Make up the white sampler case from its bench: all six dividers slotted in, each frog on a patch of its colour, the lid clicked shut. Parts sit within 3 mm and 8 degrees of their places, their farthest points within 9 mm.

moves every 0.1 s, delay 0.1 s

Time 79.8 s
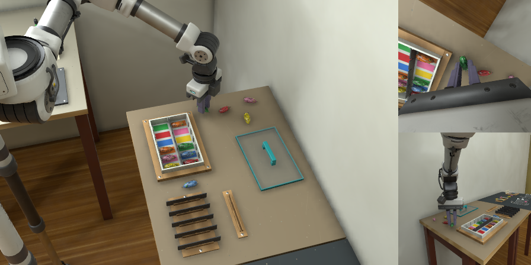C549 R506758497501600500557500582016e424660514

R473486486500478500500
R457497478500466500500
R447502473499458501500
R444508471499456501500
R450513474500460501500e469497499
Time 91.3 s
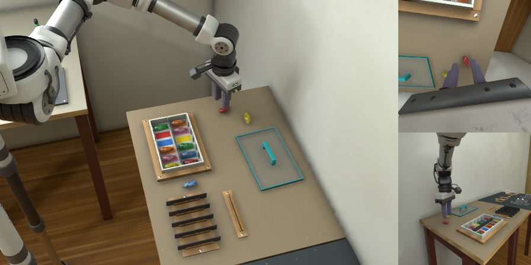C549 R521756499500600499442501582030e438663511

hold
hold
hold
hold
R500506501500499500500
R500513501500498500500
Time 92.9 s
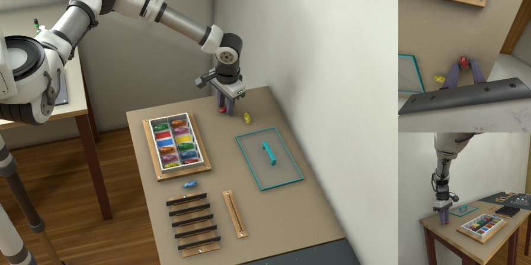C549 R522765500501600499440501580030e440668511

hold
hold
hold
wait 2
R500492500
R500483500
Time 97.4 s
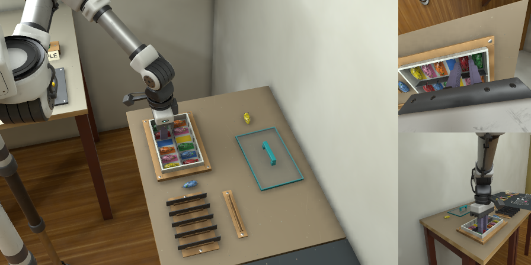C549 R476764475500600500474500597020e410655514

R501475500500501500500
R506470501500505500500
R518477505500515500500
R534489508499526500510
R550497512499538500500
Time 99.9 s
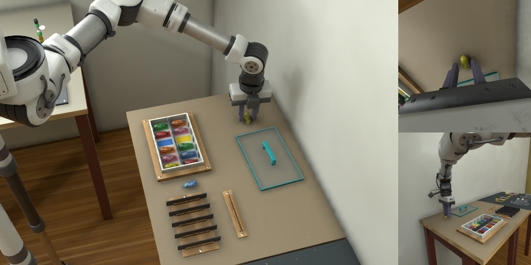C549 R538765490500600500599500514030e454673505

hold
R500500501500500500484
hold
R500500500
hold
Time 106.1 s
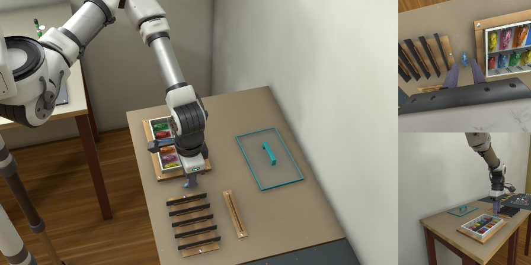C549 R495759431500600500471500596026e457659502

R501514500
R500511500500501500500
R500507500
hold
hold
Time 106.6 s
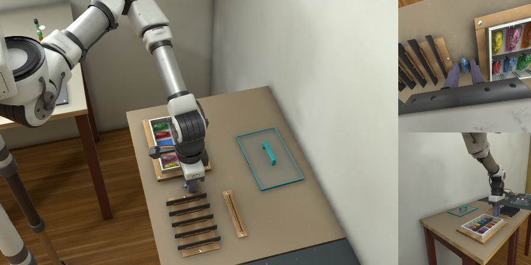C549 R496765431500600500473500596026e458662502

hold
R500500500500500500488
hold
hold
hold
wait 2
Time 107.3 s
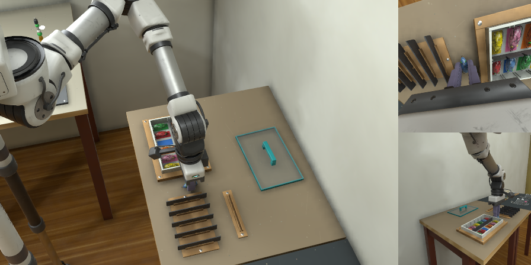C549 R496765431500600500473500596016e458662502

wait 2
R500492500
R500484500
R499472500500501500500
R499466501500504500500
R497473505500513500500
R495486510499525500500
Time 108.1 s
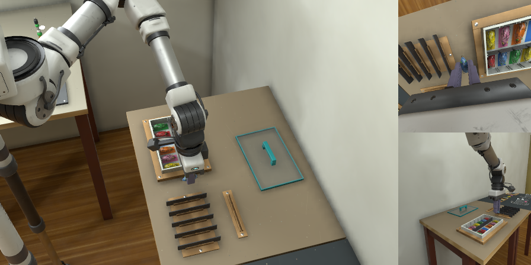C549 R495754432500600500477500597016e454654502

R493496516499538500500
R491499519500547500500
R490501521500551500500
R490501521500552500500
R490501521500552500500
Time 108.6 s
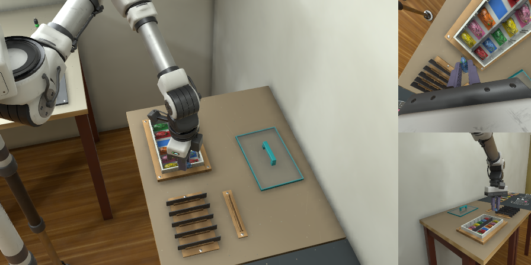C549 R491752440500600499547501588016e443650506

R489500521500553500500e474502510
R489500521501553500500e472509512
R490500521500553500500e472505510
R490500521500553500500
R490500521500552501500
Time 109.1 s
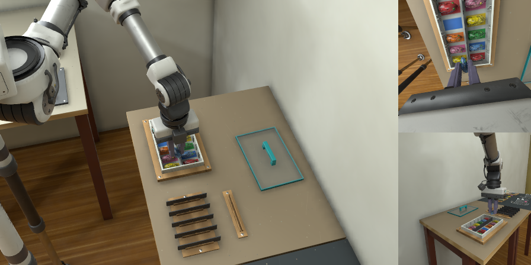C549 R486752451501600499599500516016e430650510

R490500520501552500500e477496504
R490500521500553500500e472508507
R489501521500553500500e471508506
R490503520500552500500
R491508519501549500500
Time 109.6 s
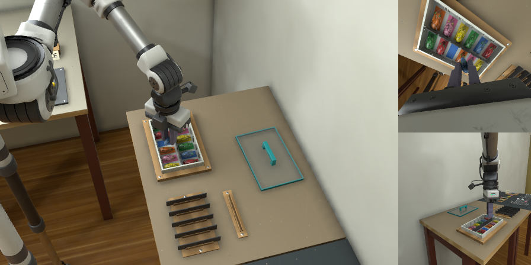C549 R481752461501600499573499432016e417651512

R492512517501544500500
R494512512500531500500
R497508507500517500500
R499504503500507500500
hold
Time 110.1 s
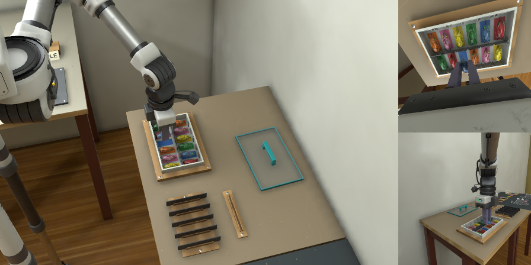C549 R478757467501600499527499404016e414651513

hold
hold
R500506500
R500512500
R500516500
R500515500
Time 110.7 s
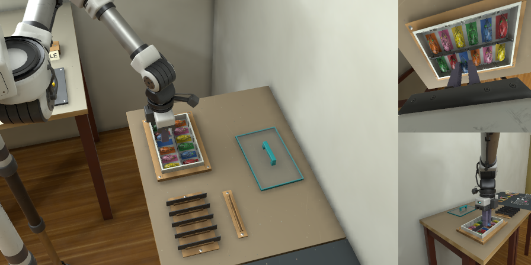C549 R478760468501600499526499403016e415654513

R500511500
R500507500500500500504
hold
hold
hold
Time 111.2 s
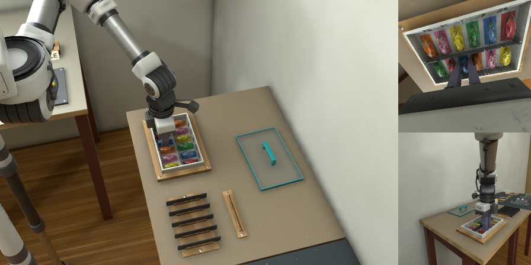C549 R478764468501600499526499403020e416656514

hold
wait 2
R500493500
R500484500
R500471498
R502465494e489487497
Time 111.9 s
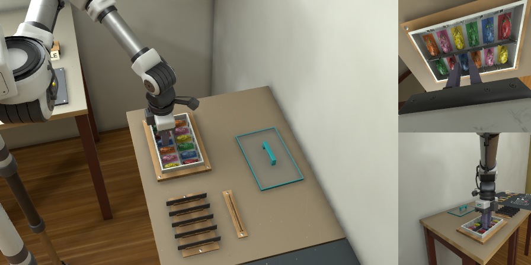C549 R478758467501600499526499403020e414652513

R507472481e501503501
R513486467500500500494e523513502
R519496450
R523499440
R526502434
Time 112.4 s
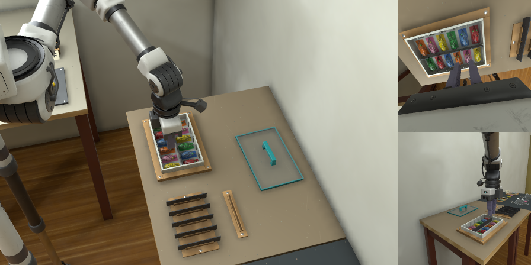C549 R485750449501600500526500403019e430655512

R526505435
R524511439
R520516446
R514515462
R508510479
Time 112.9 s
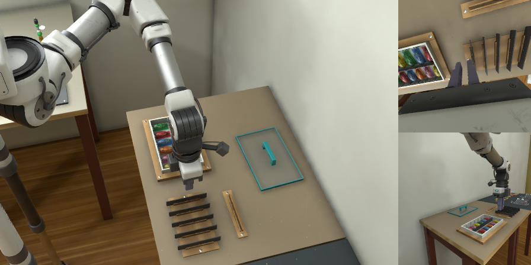C549 R496756421500600500526500403014e463664499

R503504493
hold
R500500500
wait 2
R501505501
R502509501
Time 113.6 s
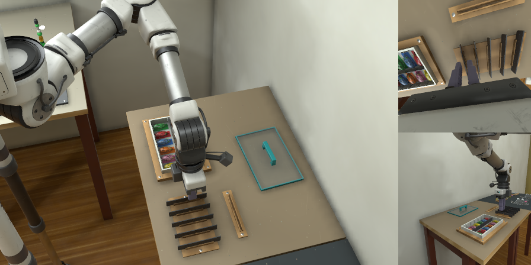C549 R497757419500600499526499403014e465665498

R501510501
R501508500
hold
hold
R500500500
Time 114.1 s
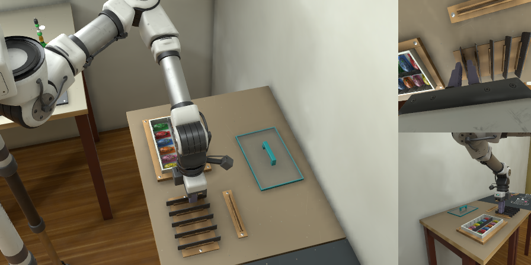C549 R497761419500600499526499403014e466667498

R500500500500500500486
hold
hold
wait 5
R500492500
R499484501
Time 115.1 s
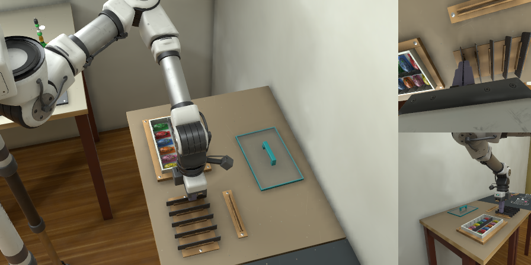C549 R497761419500600499526499403001e465667498

R498479507499500501500
R498479517
R496486537500500502500e464489522
R494494555500500503500
R492502564499500504500
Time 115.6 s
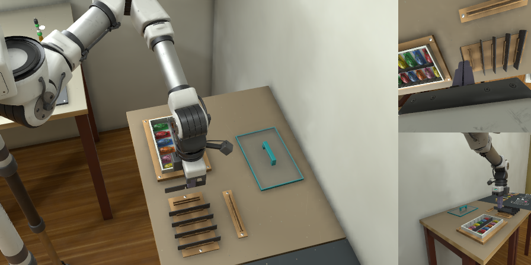C549 R496752429498600499526499403001e451661505

R492504562499500504500
R494505545
R496504526500500502500
R499502510
hold
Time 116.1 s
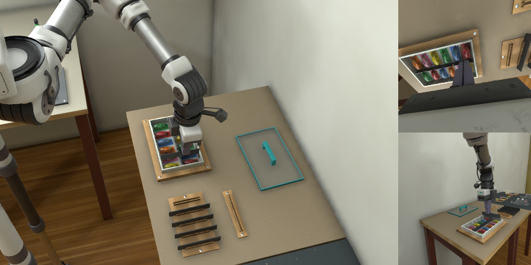C549 R493754452494600497526499403001e436659511

R500500500
hold
hold
R500501500
R500502500
R500503500
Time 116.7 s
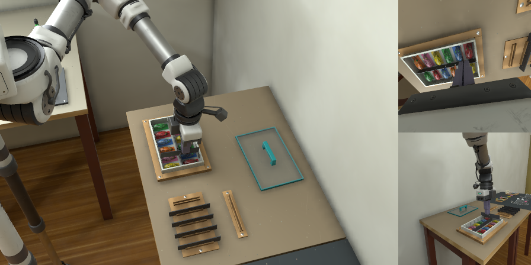C549 R493754452493600497526499403001e436659511

R500504500
R501504500
R502504500
R502504500500500499500
R501504500501500498500
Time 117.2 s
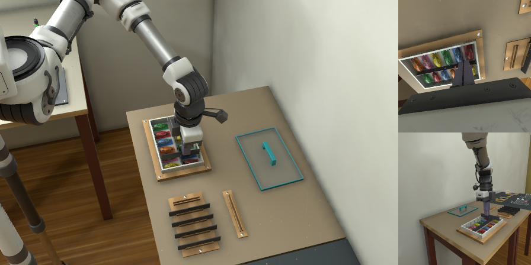C549 R493756452494600498526499403001e437661511

R500505500501500497500
R499506500501500497500
R499507500500500497500
R499507500500500497500
R499507500
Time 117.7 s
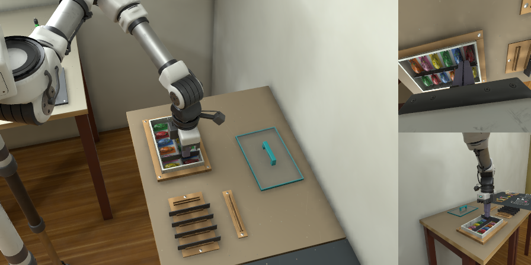C549 R493758452499600499526499403001e435662512

R500507500501500499500
R500508500
R500508500
R500508500
R500507500
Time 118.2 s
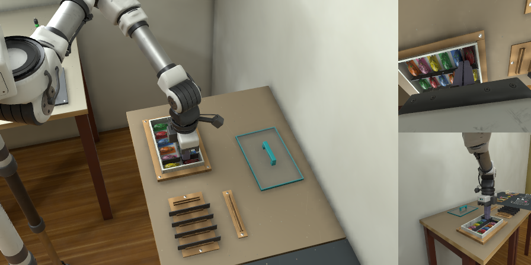C549 R493761452500600500526500403001e436663512

R500500500
hold
hold
hold
hold
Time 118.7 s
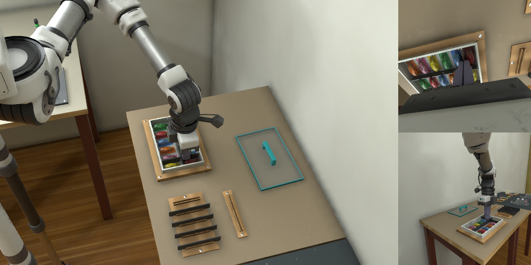C549 R493761452500600500526500403001e436663512

hold
R500501500500500500513
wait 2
R500500500
hold
R500495500
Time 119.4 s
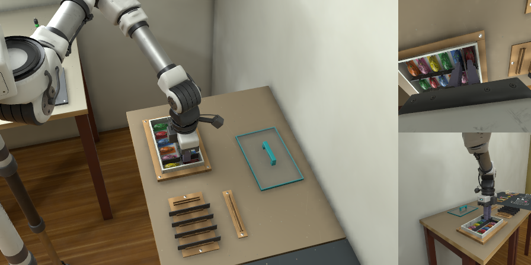C549 R493761452500600500526500403014e436663512

R500489500
R500479497
R501472491
R503476477
R506487459499500500500
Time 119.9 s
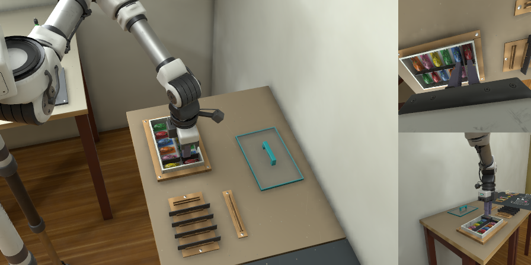C549 R493752450500600500526500403014e437657510

R509498444
R510504436
R509510436
R508515441
R506515456
